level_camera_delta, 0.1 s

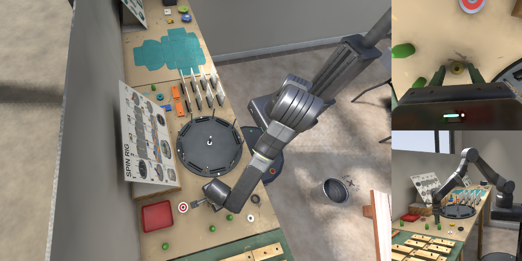R 88 902 123, 0 100 0, -48 0 88, 56. Base. Camera 917, 2 88 47, 100 -2 0

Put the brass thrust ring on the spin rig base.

R501502501 B500500500
